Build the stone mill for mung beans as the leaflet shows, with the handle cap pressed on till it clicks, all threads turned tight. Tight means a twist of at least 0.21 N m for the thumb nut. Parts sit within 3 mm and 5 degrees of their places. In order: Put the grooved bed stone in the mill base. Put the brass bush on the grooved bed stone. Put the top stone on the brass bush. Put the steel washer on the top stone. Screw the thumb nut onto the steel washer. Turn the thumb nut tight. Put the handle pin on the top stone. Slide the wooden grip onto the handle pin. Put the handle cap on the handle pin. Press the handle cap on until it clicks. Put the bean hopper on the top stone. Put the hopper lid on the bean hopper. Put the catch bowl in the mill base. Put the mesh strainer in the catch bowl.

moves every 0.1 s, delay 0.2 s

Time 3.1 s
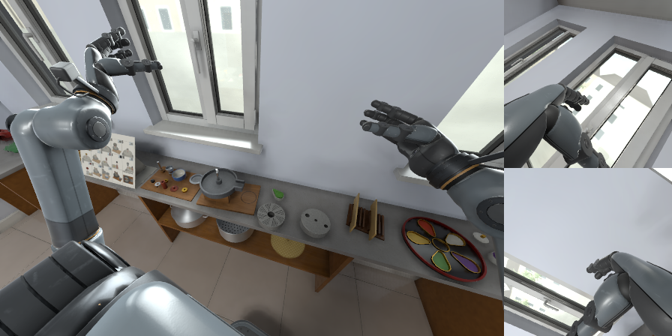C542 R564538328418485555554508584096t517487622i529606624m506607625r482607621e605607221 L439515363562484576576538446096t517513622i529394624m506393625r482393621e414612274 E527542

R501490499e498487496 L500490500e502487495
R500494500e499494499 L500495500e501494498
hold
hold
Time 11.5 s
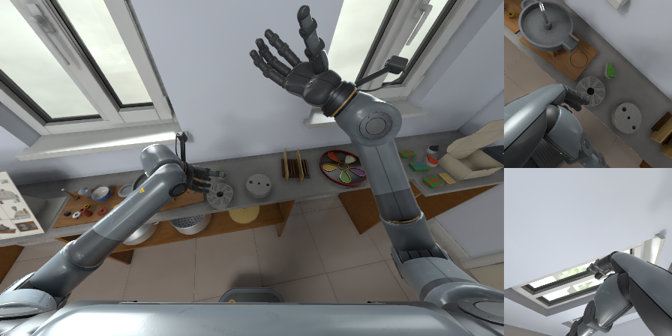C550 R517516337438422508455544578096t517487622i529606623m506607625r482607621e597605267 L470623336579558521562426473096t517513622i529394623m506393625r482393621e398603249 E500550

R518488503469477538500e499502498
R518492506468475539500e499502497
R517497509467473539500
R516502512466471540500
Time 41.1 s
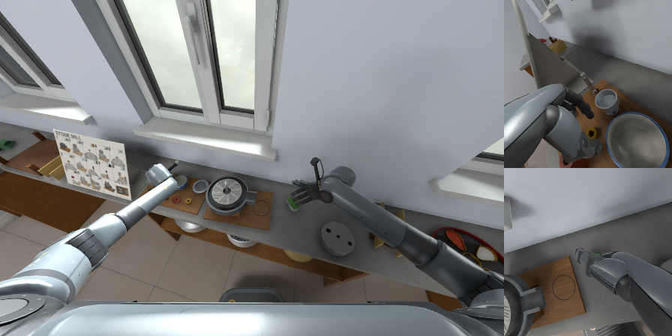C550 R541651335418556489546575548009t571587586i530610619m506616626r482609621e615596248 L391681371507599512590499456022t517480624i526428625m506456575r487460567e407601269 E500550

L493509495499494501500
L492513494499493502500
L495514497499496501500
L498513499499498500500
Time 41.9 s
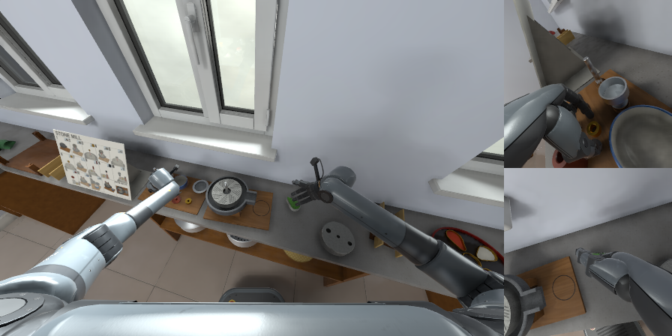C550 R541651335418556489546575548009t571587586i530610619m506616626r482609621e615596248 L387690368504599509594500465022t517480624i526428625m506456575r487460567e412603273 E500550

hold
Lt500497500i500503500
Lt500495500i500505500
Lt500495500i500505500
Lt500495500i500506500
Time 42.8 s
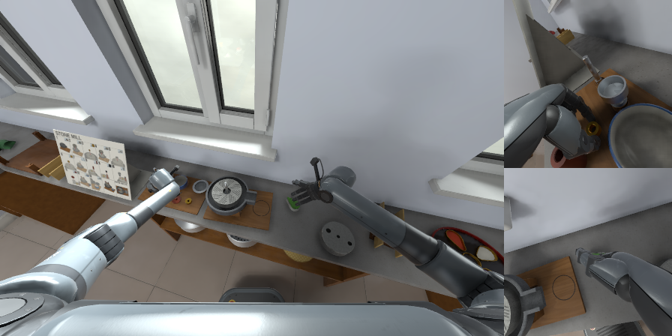C550 R541651335418556489546575548009t571587586i530610619m506616626r482609621e615596248 L387690369504599510594500465011t517473624i525436625m506456575r487460567e413603273 E500550

Lt501493498i500507497m500500498r500500498
Lt501489497i499510496m500500497r500500497
Lm500500497r500500497
Li499510497m500500497r500500497
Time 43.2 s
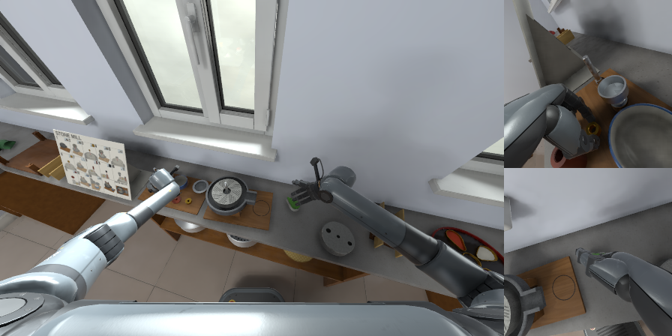C550 R541651335418556489546575548009t571587586i530610619m506616626r482609621e615596248 L387690368504599510594500465009t517472624i525438625m506456574r487460566e413603273 E500550

Lm500500497r500500497
Lm500500497r500500497
Lt503490498m500500497r500500497
L500499500
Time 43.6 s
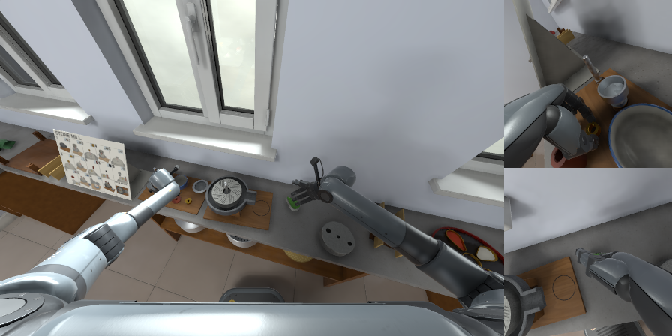C550 R541651335418556489546575548009t571587586i530610619m506616626r482609621e615596248 L387690368504599510594500465008t516472623i525438625m506456570r487460562e413603273 E500550

L500492500m500500497r500499497e492496498
L500484500
L504474499500502501500m500500497r500499498
L510467498500505500500
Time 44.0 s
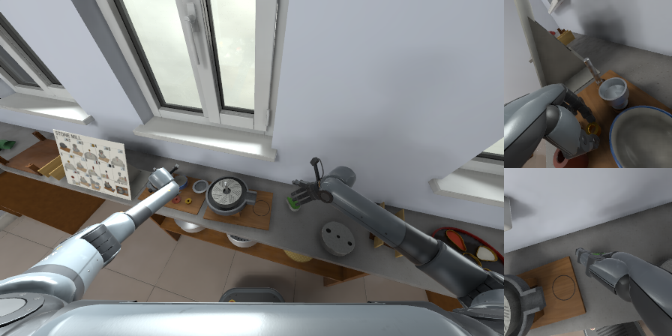C550 R541651334418556489546575548009t571587586i530610619m506616626r482609621e615596248 L387688368503599510594500465008t516472623i525438625m506456566r487459558e412603273 E500550

L519462496500509500500
L527460494500512500500m500499499r500499499e476489482
L531459493500514500500e477487484
L533460493500515500500e481487487
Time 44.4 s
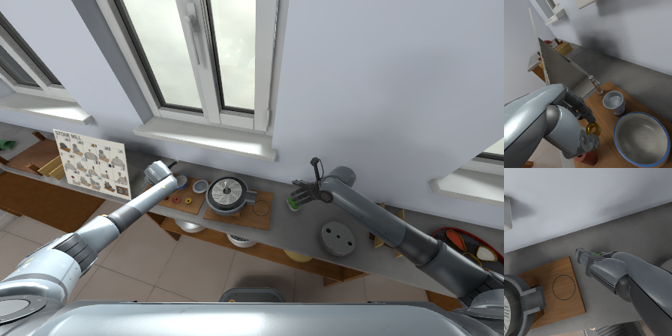C550 R541651335418556489545575548009t571587586i530610619m506616626r482609621e615596248 L394673367504599509590501456008t516472623i525438625m506456564r487458557e403600266 E500550

L535462493500515500500e485488490
L538465492500515500500e488489493
L542469492500516499500
L545474491499516499500
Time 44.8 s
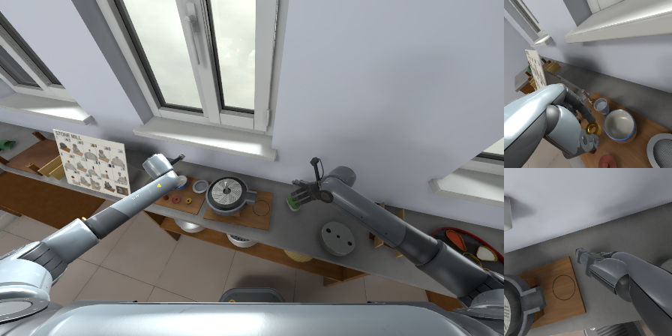C550 R541650335418556489545575548009t571587586i530610619m506616626r482609621e615596248 L409656364505599509578501438009t516472623i525438625m506455564r486457556e394594260 E500550

L546480491499515500500
L549484490500515500500
L549488490500515500500e503500506
L550489489500515500500e505501508
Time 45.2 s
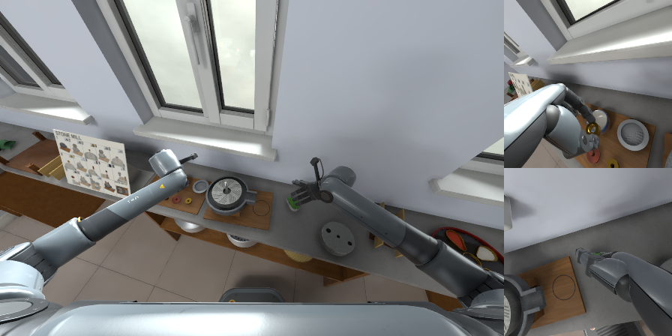C550 R541650335418556489546575548009t571587586i530610619m506616626r482609621e615596248 L429645360507599507561501421009t516472623i525438625m506455564r486457556e392592259 E500550

L550490490500514500500e507504510
R500500499 L551491490500514499500e510505511
L550490490500514499500e511505512
L547491490500514500500
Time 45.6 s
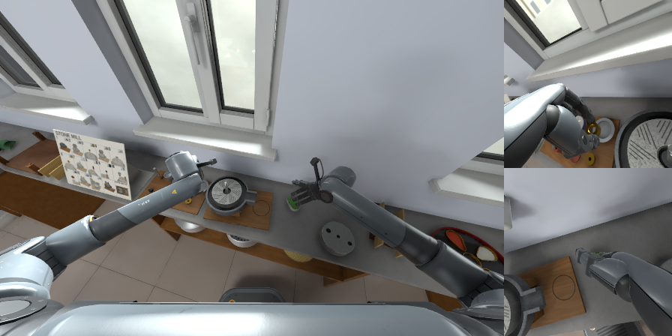C550 R541650335418556489546575548009t571587586i530610619m506616626r482609621e615596248 L451641355508599506542501409009t516472623i525438625m506455564r486457556e395593262 E500550

L541496491500512500500
L532501493500509500500
L518507496500506500500
L506511499
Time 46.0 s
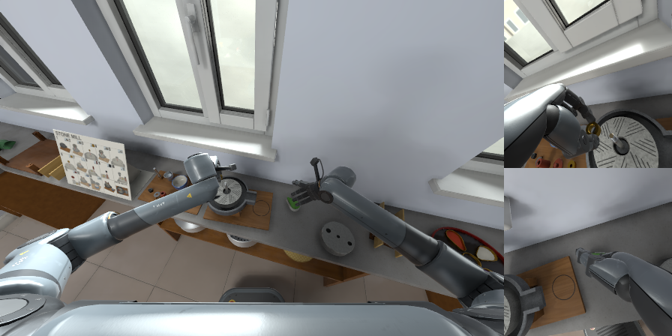C550 R541651334418556489546575548009t571587586i530610619m506616626r482609621e615596248 L470638351509599504524502403009t516472623i525438625m506455564r486457556e400596268 E500550

L501508500
hold
hold
hold
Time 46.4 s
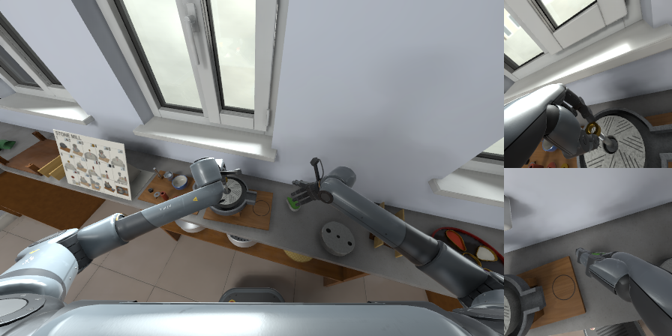C550 R541651334418556489546575548009t571587586i530610619m506616626r482609621e615596248 L474641350509599504520502402009t516472623i525438625m506455564r486457556e402598268 E500550

L500501500
L500502500499500499500
L500503500
L500504500499500500500
L500505500
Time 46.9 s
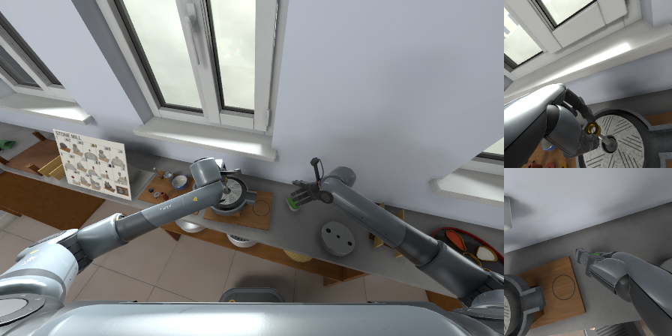C550 R541651334418556489546575548009t571587586i530610619m506616626r482609621e615596248 L474642350510599503520501402009t516472623i525438625m506455564r486457556e402598268 E500550

L500505500499500500500
L500505500
L500504500
L500504500t503489498
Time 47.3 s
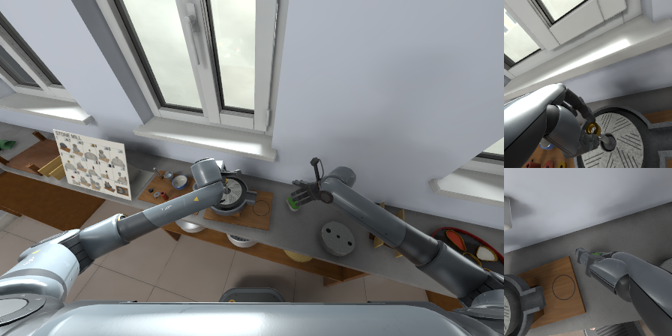C550 R541651334418556489546575548009t571587586i530610619m506616626r482609621e615596248 L474644350510599501520499402009t516472623i525438625m506455564r486457556e403598268 E500550

L500504499
L500504499
L500503500
L500502500
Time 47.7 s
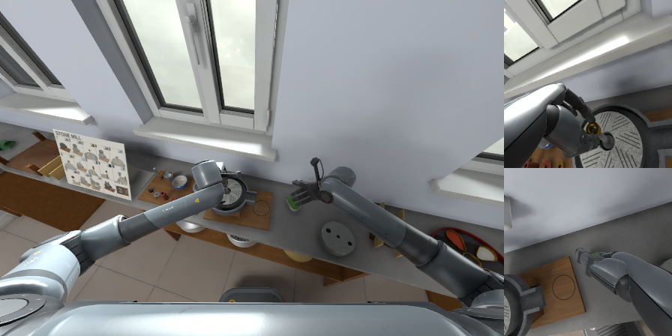C550 R541651334418556489546575548009t571587586i530610619m506616626r482609621e615596248 L474646350510599501520499402009t517472624i525438625m506455564r486457556e403599268 E500550

L500501500
hold
hold
L500505500e500499502
L500512500
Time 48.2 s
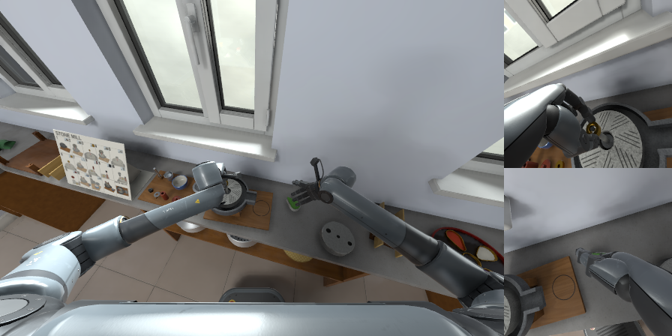C550 R541651334418556489546575548009t571587586i530610619m506616626r482609621e615596248 L474647350510599501520499402009t517472624i525438625m506455564r486457556e403599268 E500550

L500518500
L500522500500500501500
L501520500
L500516500
